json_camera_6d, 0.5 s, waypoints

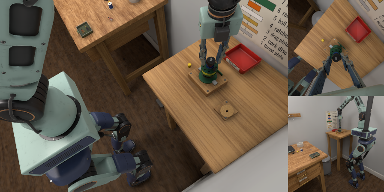R 226 -128 607, 19 45 87, 98 -8 -17, 38. Base. Camera 1479, -19 -45 -87
{"arm": {"position": [0.226, -0.128, 0.607], "rotation": [0.009, -0.889, 0.458, 0.982, -0.080, -0.174], "gripper": 0.038}, "base": [0.000, 0.000, 0.000]}

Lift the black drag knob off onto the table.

{"arm": {"position": [0.227, -0.127, 0.607], "rotation": [0.883, -0.467, 0.050, 0.430, 0.760, -0.488], "gripper": 0.038}, "base": [-0.001, 0.000, 0.000]}
